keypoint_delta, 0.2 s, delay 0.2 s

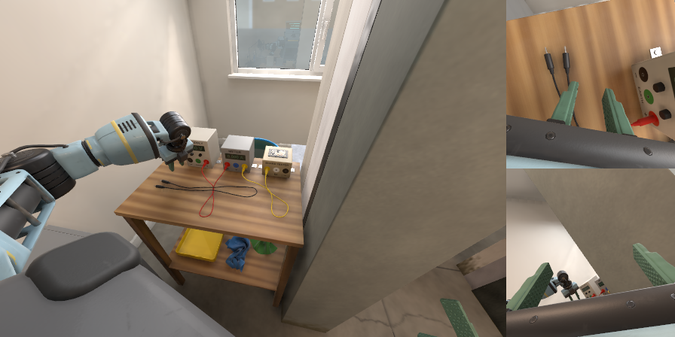R 254 303 41, -17 -47 87, 83 41 38, 110. L -307 416 535, -33 91 26, 60 0 80, 34. Base. Head 28 39. Camera 504, 0 63 78, 100 0 0

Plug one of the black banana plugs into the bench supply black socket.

R500500500 L448528506470500480500499464 B500500500
